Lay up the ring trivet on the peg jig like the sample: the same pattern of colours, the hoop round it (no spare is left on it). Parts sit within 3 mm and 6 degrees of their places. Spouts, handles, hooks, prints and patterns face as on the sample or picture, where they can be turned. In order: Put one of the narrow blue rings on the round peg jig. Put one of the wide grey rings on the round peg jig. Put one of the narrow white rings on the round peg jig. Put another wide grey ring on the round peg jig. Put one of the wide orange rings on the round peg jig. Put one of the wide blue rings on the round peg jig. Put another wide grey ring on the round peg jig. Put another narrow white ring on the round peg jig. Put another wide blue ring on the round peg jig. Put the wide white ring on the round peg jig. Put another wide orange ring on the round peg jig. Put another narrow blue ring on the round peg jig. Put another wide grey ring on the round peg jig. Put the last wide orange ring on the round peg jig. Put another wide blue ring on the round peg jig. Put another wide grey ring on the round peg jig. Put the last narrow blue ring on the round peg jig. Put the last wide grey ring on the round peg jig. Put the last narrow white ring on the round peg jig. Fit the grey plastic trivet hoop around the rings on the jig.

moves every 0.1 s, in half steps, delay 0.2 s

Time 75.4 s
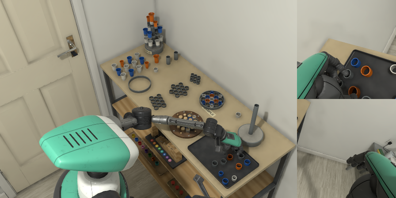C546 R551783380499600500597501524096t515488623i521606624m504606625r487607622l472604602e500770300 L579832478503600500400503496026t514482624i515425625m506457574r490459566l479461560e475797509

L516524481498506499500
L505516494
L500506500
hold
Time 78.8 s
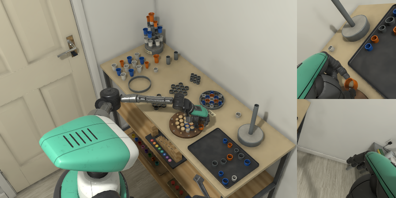C546 R551783380499600500597501524096t515488623i521606624m504606625r487607622l472604602e500770300 L541830530504600501403504476011t515472624i515435625m507456565r490459558l478460552e429780536

L448506570500490500500
L462512550499492502500
L476514531499494502500
L488510514
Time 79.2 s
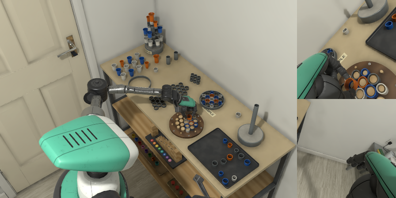C546 R551783380499600500597501524096t515488623i521606624m504606625r487607622l472604602e500770300 L529830546504600501405504469011t515472624i515435625m507456565r490459558l478460552e419769537

L497504505500498500500
L500500500
hold
hold
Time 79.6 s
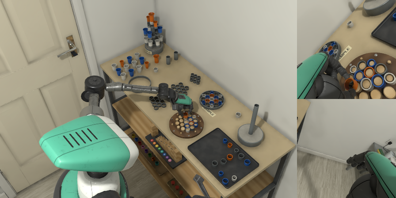C546 R551783380499600500597501524096t515488623i521606624m504606625r487607622l472604602e500770300 L527832549503600501406504467011t515472624i515435625m507456565r490459558l478460552e419768537

L498506499
L498514499
L500518500501500498500
L500514500
